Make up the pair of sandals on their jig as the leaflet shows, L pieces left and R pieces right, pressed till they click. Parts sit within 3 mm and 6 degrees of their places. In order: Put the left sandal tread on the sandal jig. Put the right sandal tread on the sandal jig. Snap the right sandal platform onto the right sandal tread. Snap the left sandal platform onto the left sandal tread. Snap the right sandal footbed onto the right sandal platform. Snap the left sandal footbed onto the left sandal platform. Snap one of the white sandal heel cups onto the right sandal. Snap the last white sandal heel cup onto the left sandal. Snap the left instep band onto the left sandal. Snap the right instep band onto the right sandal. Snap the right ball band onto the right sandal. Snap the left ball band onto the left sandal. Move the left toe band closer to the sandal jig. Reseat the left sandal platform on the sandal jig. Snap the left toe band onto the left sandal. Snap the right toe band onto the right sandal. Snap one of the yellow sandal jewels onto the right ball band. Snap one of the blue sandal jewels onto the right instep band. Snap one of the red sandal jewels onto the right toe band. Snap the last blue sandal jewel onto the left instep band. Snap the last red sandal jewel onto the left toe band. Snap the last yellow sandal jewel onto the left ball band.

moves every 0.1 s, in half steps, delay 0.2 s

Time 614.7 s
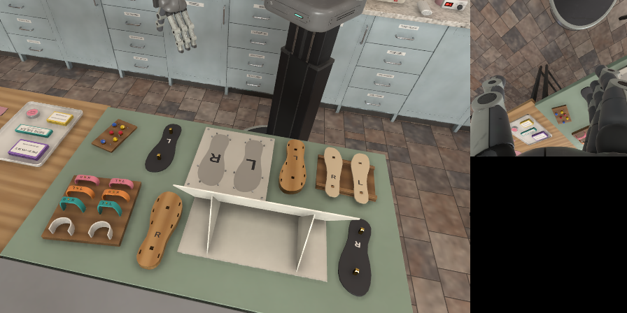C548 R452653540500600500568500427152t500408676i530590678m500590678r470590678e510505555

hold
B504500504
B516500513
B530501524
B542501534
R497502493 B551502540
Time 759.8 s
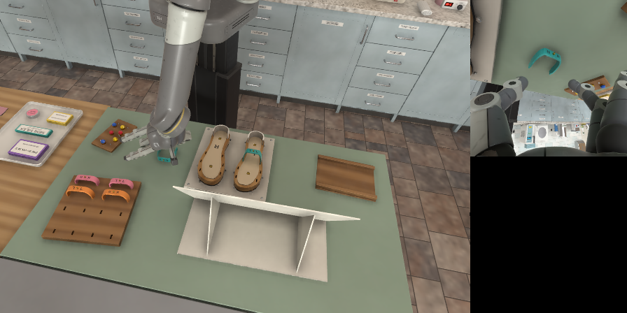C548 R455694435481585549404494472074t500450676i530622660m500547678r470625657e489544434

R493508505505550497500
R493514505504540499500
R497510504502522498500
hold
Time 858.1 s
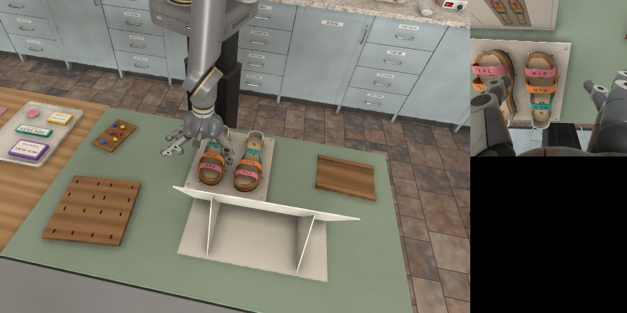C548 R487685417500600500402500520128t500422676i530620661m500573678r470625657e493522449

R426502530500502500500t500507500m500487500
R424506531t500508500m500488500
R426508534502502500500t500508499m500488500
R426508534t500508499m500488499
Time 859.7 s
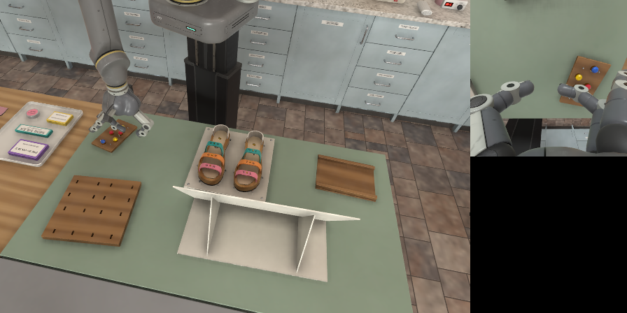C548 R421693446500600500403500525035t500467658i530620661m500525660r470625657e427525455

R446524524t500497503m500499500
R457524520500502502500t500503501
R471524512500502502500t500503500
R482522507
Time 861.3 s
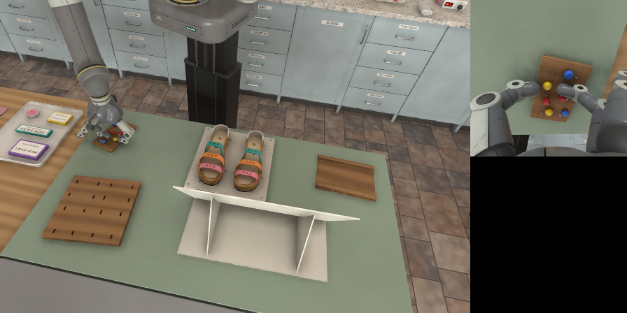C548 R406709452500600500404500526028t500473658i530620661m500524660r470625657e410541457

Rt500503500m500496500
Rt500504500m500495500
Rt500504500m500495500
Rt500504500m500495500
Rt500504499m500495500
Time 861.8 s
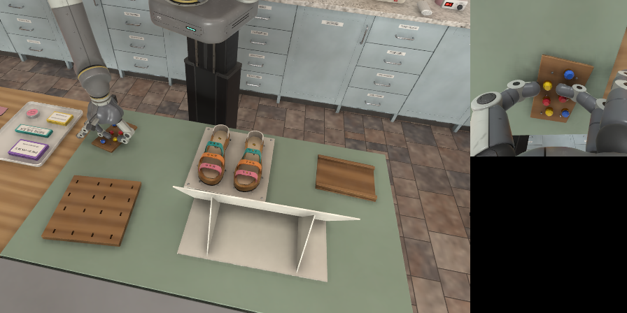C548 R406709452500600500404500526022t500475658i530620661m500521660r470625657e410541457

Rt500504499m500495500
Rt500504499m500495500
Rt500504500m500495500
Rt500504500m500495500
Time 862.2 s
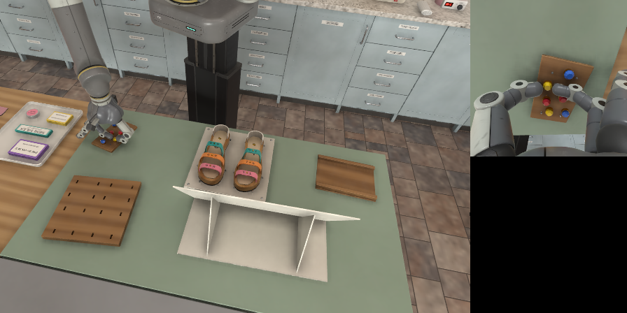C548 R406709452500600500404500526012t500479658i530620661m500515660r470625657e410541457

Rt500499500m500499500
R500500500t500501499i500504496m500497498r500499501
Rt500503498i500501499m500494496r500496504
Rt500505497i500497503m500492495r500491507
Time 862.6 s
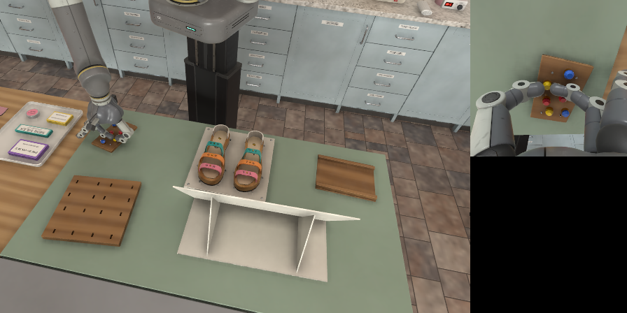C548 R406709452500600500404500526009t500481658i530620662m500512661r470625657e410541457

Ri500494505m500493496r500491507
Rt500506497i500494505m500492496r500492506
Ri500494504r500492506
Ri500495503r500492505
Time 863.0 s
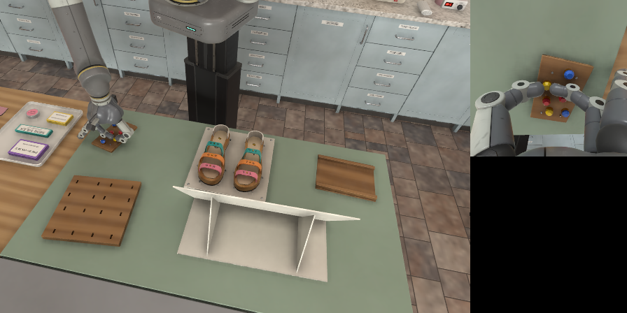C548 R406709452500600500404500526008t500481658i530615665m500512660r470616664e410541457

R500496500i500498501r500492505
R502482498i500501499r500492505
R513466497r500492505
R546460487r500492504
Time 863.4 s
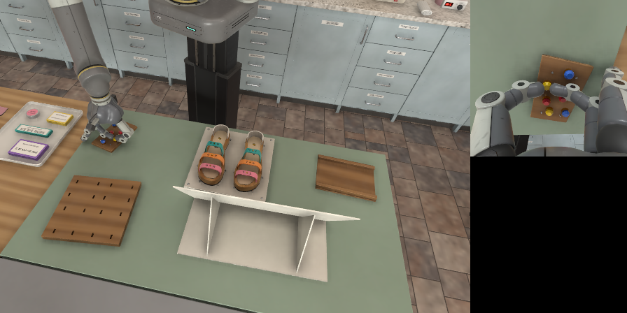C548 R406708452500600500404500526008t500481658i530604673m500512660r470607670e411539458

R579464475500498500500
R599470467
R607474467502498500500r500496501
R611476468502496500500
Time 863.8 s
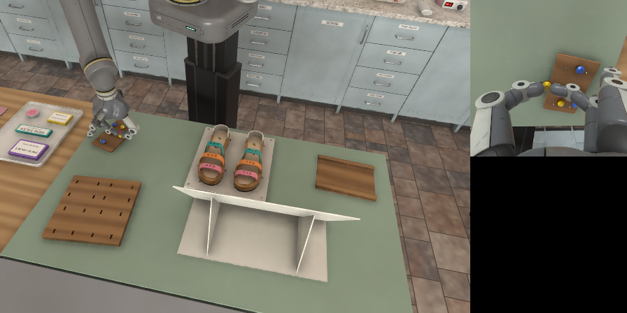C548 R416701449500600499403500526008t500481658i530603674m500512660r470598675e419533455

R611478466500496500500
R611480466
R611480466500496498500
R611478466
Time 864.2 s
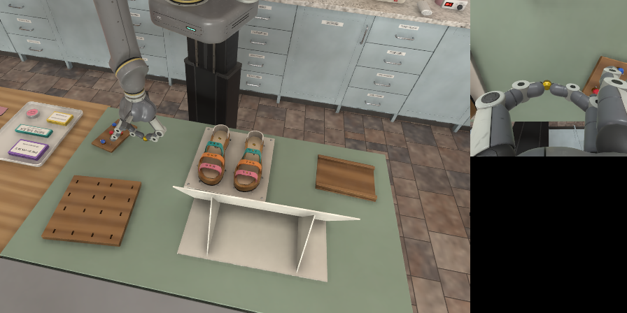C548 R443694440499600500403500524008t500481658i530602674m500512660r470594676e447526445

R611478466500496500500
R609482465
R607484467500496500500
R603486468e604496519
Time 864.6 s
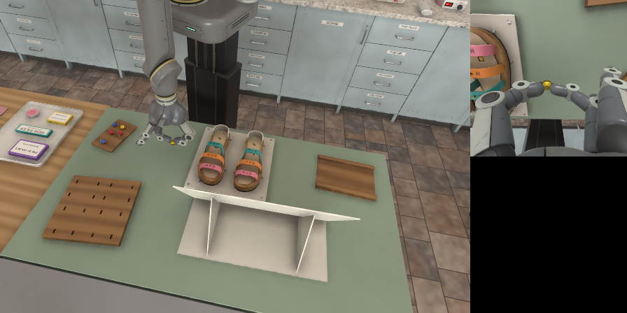C548 R468690432500600500402500521008t500481658i530602674m500512660r470594676e474522445

R598490469e592502521
R574500477498498500500e572508515
R548508485e544512505
R522508494500498498500
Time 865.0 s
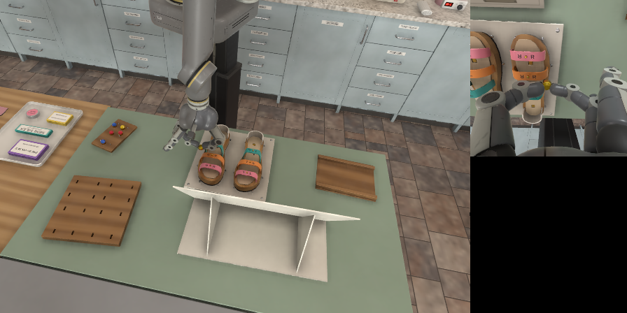C548 R491687425500600500402500519008t500481658i530602674m500512660r470594676e496523449

hold
hold
hold
R500504498
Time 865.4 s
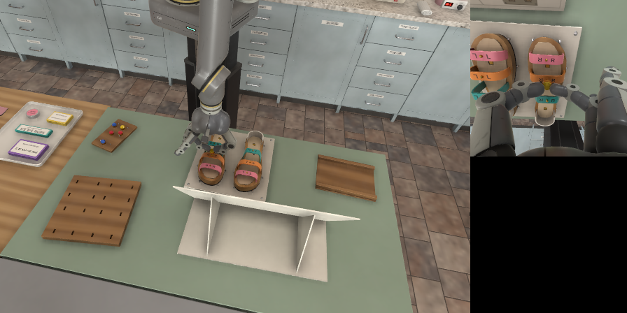C548 R495689424500600500402500518008t500481658i530602674m500512660r470594676e498524449

R500510498498502500500
R500512500
R500512502
R500512500
